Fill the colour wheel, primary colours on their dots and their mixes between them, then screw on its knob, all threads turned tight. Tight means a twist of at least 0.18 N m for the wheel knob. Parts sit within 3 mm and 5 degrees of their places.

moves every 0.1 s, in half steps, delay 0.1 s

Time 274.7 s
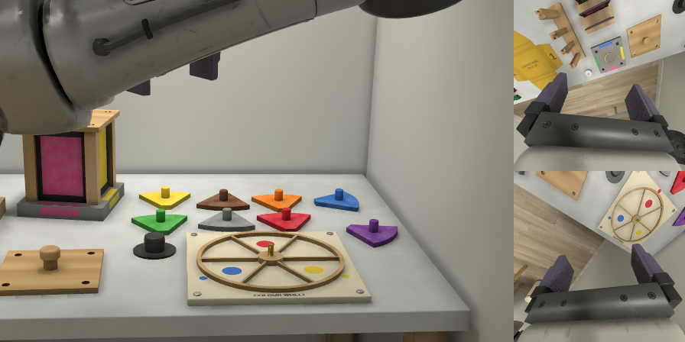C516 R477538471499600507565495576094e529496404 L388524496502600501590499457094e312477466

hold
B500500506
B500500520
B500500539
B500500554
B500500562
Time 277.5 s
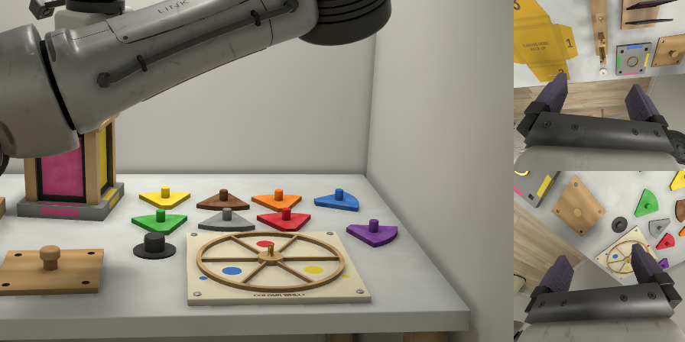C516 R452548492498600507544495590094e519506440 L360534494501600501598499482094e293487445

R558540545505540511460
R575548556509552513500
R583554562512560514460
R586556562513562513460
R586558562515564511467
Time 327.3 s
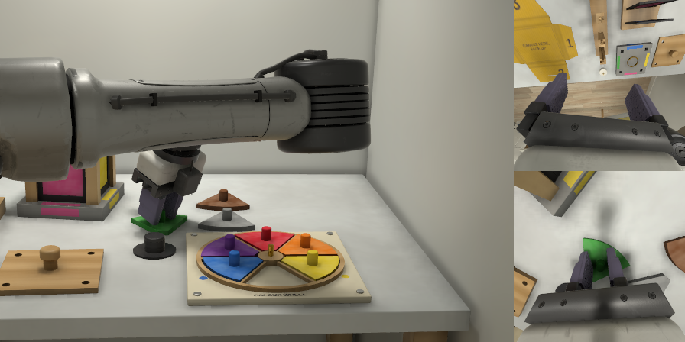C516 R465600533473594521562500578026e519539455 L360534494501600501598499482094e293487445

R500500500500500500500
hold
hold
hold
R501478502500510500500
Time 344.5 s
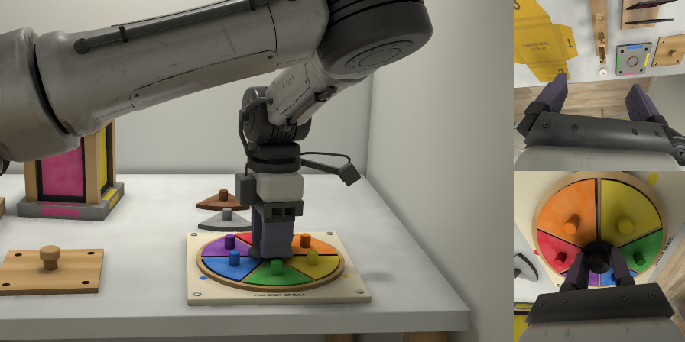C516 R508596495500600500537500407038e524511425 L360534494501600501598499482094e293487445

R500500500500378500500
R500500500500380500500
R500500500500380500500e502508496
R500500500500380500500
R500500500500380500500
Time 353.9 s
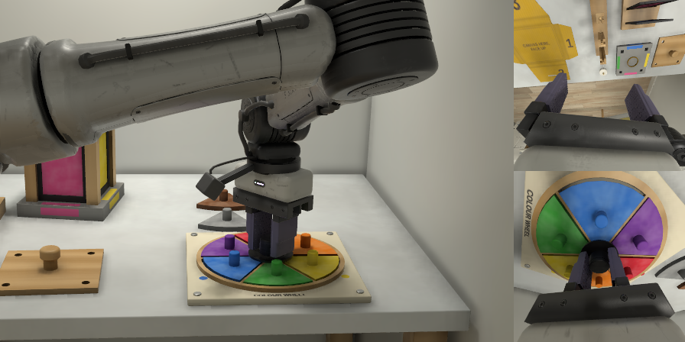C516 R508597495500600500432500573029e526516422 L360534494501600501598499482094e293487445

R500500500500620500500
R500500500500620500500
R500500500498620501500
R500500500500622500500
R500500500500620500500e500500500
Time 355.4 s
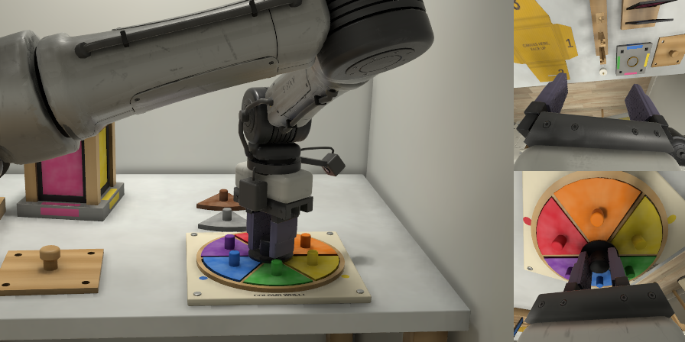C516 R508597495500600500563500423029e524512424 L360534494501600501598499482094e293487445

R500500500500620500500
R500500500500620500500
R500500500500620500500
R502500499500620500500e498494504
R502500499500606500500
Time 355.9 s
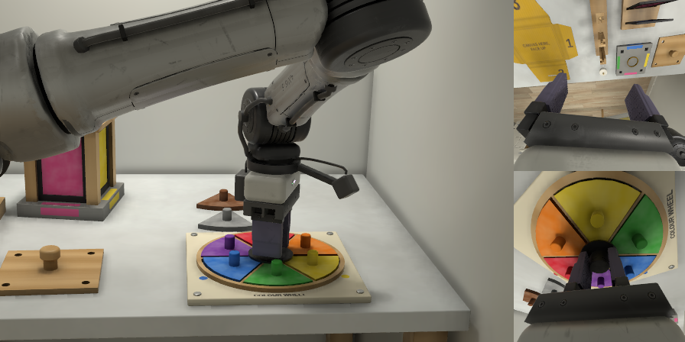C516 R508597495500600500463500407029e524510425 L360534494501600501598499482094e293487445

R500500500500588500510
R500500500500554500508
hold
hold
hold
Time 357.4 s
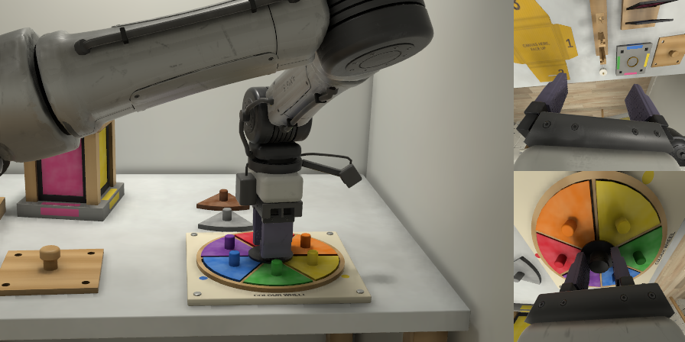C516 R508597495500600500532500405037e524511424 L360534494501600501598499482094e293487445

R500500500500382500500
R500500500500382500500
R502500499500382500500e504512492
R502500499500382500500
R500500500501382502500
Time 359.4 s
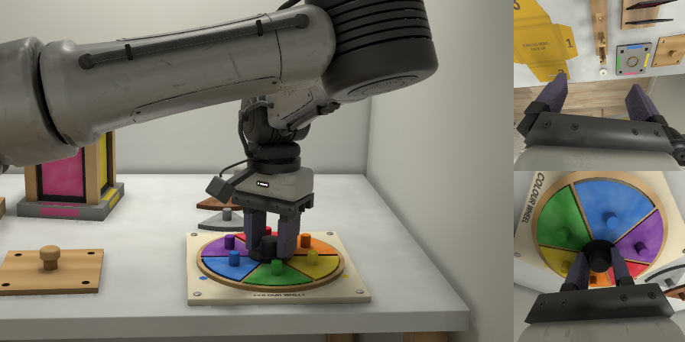C516 R508597495501600500414501550034e526517422 L360534494501600501598499482094e293487445

hold
hold
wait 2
R500500500500530500500
R500500500500564500500e500502500
R500500500500592500500
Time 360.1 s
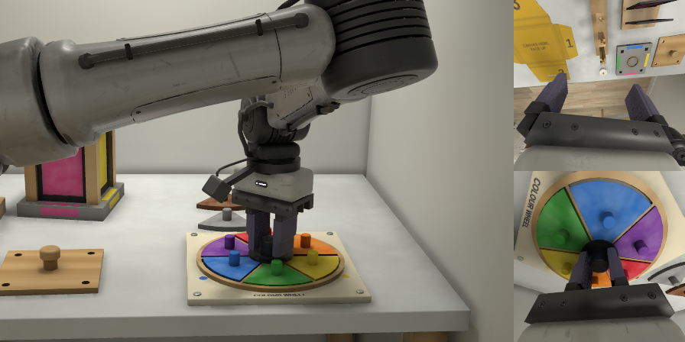C516 R508597495500600500421500561028e526516422 L360534494501600501598499482094e293487445

R500500500500604500500
R500500500500610500500e499498503
R500500500500612500500
R500500500500612500500
R500500500500612500500
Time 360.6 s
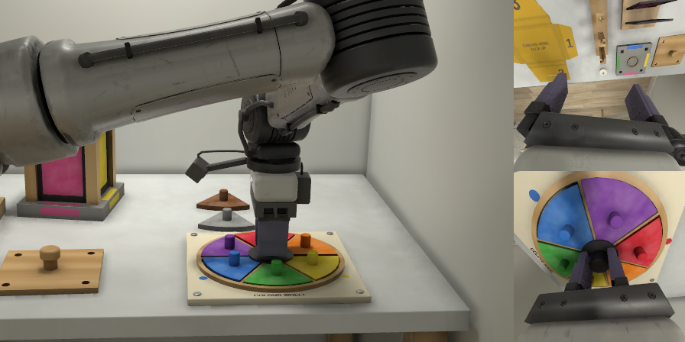C516 R508597495500600500503500600028e526516423 L360534494501600501598499482094e293487445

R500500500500612500500e500498500
R500500500500612500500
R500500500500612500500
R500500500500612500500
R500500500500612500500e499496498
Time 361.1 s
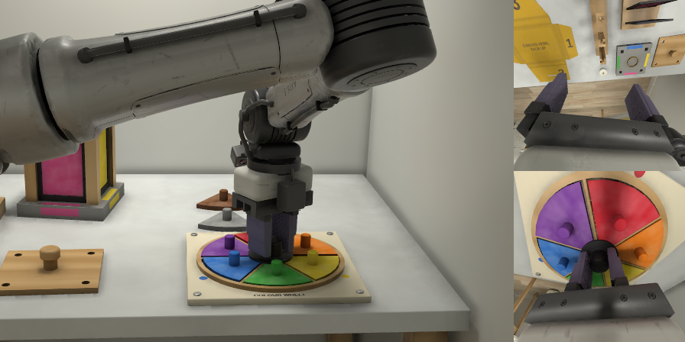C516 R508597495500600500585500552028e525515423 L360534494501600501598499482094e293487445

R500500500500612500500
R500500500500612500500
R500500500500612500500
R500500500500612500500e500498500
R500500500500610500500
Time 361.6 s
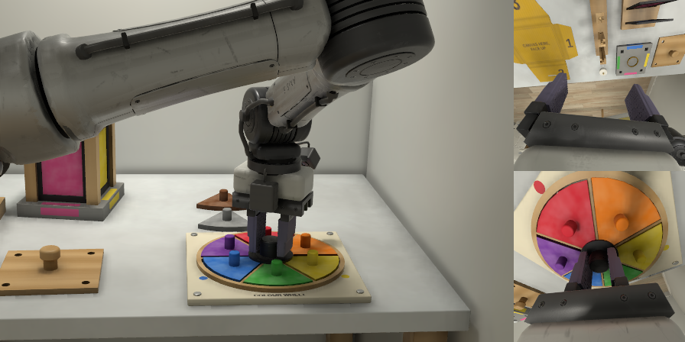C516 R508597495500600500590500457028e525513424 L360534494501600501598499482094e293487445

R500500500500600500500
R500500500500586500500
R500500500500572500500
R500500500500564500500
R500500500500560500500e500500500
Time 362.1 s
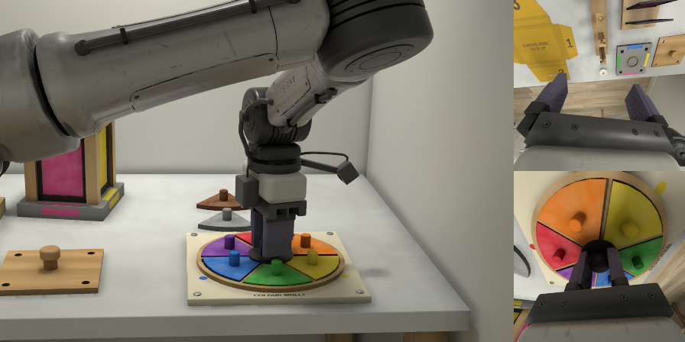C516 R508597495500600500533500406028e524511424 L360534494501600501598499482094e293487445

R500500500500558500500
R500500500500558500500
R500500500500560500500
R500500500500560500500
R500500500500560500500
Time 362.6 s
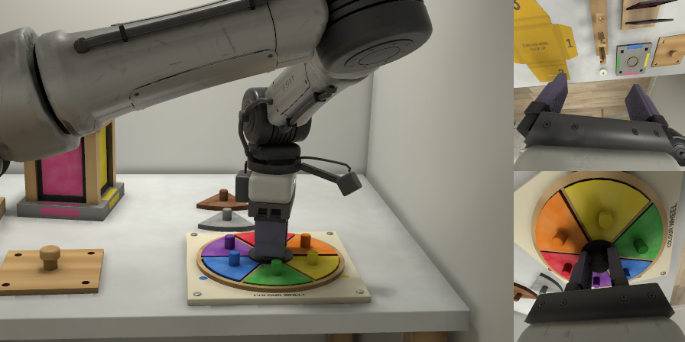C516 R508597495500600500483500401028e524511425 L360534494501600501598499482094e293487445

R500500500500500500500
hold
hold
hold
hold
R500500500500500500500
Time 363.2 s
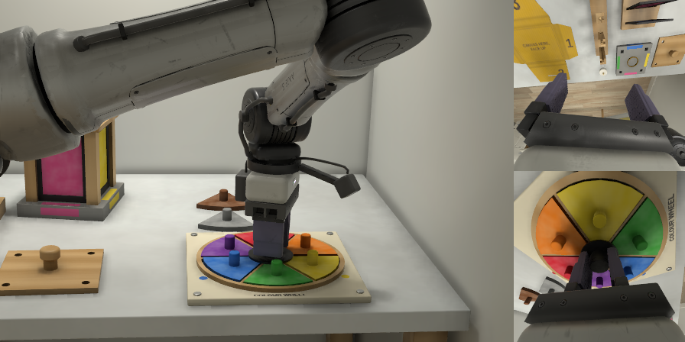C516 R508597495500600500477500403028e524510425 L360534494501600501598499482094e293487445

R500500500500508500500
R500500500500518500500
R500500500500526500500
R500500500500528500500
R500500500500520500500
hold
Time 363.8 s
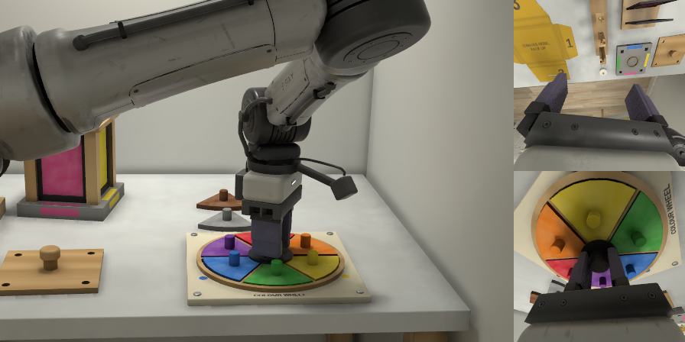C516 R508597495500600500465500406029e523509426 L360534494501600501598499482094e293487445

hold
R500500500500504500522
hold
hold
hold
hold
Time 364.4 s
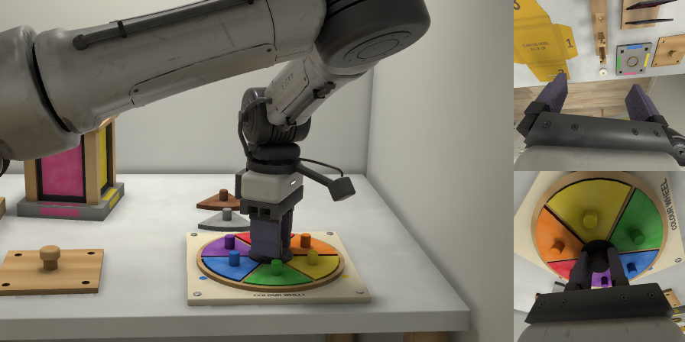C516 R508597495500600500462500408029e523509426 L360534494501600501598499482094e293487445

hold
hold
hold
R500496500
R500476500502500499500
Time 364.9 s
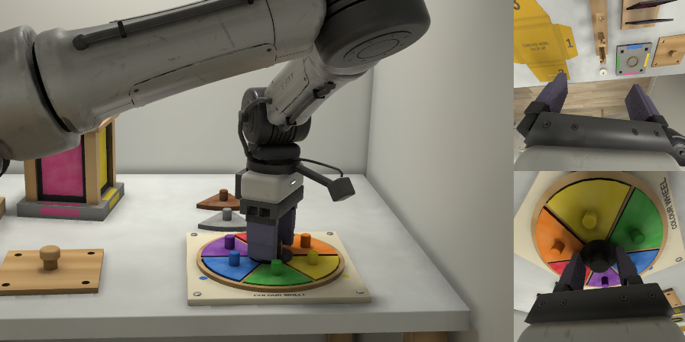C516 R508597495500600500461500408051e523509426 L360534494501600501598499482094e293487445

R499452498505500497500e497486475
R495434493512500489500
R490430490521500481500
R483438482525500476500
R478446479526500475500
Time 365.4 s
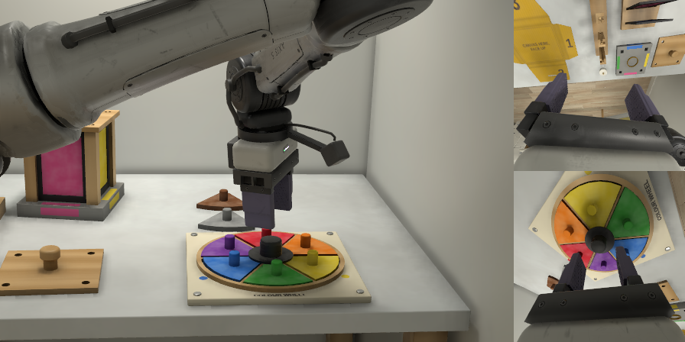C516 R507583493510599511461514409051e522503418 L360534494501600501598499482094e293487445

R474448472526500475500
R472448470526500477500
R475454471519500485500
R479460476510500490500
R488476486
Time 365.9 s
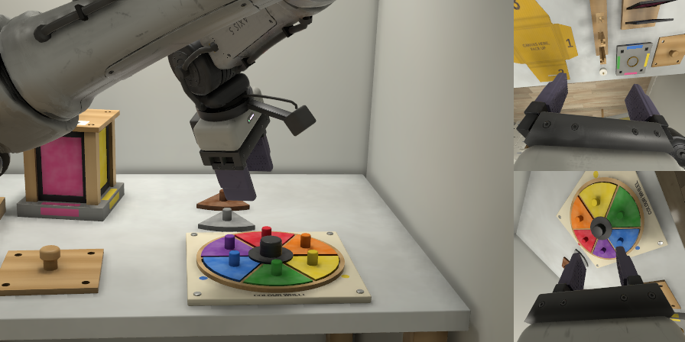C516 R500570486528591530466539414051e517493405 L360534494501600501598499482094e293487445

hold
hold
hold
hold
hold
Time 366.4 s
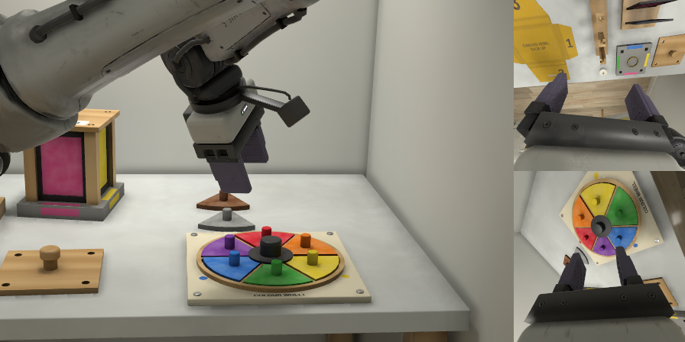C516 R499568485529591531467540415051e516492403 L360534494501600501598499482094e293487445

hold
hold
hold
hold
hold
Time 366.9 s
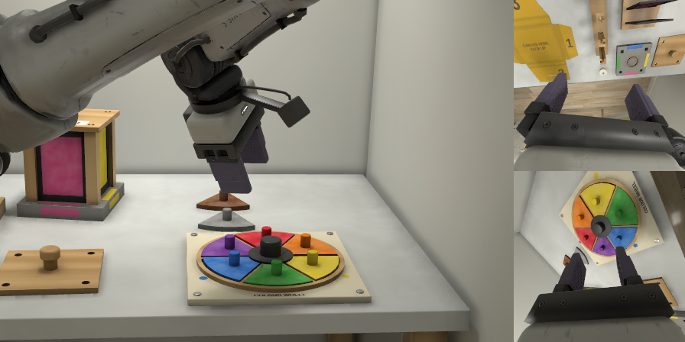C516 R499568485529591531467540415051e516492403 L360534494501600501598499482094e293487445

done
